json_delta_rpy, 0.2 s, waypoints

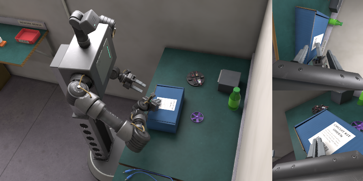R 402 41 123, 38 73 -57, 88 -47 0, 4. L 289 93 170, 88 -17 -44, 44 -3 90, 60. Base. Camera 696 -1057 1664, -23 59 -78, 97 21 -13

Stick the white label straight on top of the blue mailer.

{"right": {"position": {"x": -1.5, "y": 0.1, "z": -12.5}, "grip": 0.06}, "left": {"position": {"x": 0.5, "y": 0.0, "z": -0.3}, "rotation": {"roll": 0.0, "pitch": -0.3, "yaw": 0.1}}, "base": {"forward": 0.7, "left": 0.0, "turn_left": 0.0}}
